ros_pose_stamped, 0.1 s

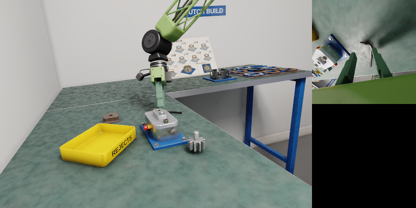R 950 -154 26, -2 37 -93, -2 -93 -37, 42. Base. Camera 886 571 260, 11 -95 -29, -99 -9 -8
pose: {position: {x: 0.9498, y: -0.1541, z: 0.0265}, orientation: {x: -0.982, y: 0.009, z: 0.014, w: 0.188}}
gripper: {position: 0.0422}
base: {forward: 0.0000, left: 0.0000, turn_left: 0.000}

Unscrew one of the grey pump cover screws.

pose: {position: {x: 0.9499, y: -0.1521, z: 0.0615}, orientation: {x: -0.982, y: 0.018, z: 0.012, w: 0.189}}
gripper: {position: 0.0420}
base: {forward: 0.0001, left: 0.0001, turn_left: 0.000}
